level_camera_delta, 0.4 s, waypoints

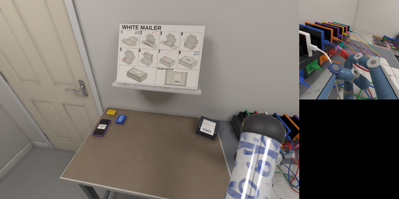R 676 594 374, 98 4 18, 16 33 -93, 12, tips 0 28 100, 5 2 144, -8 3 144. Base. Camera 718, 0 60 80, 100 0 0

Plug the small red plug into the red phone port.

R460501546472474486488t500500500i493499496m505500498 B500500500
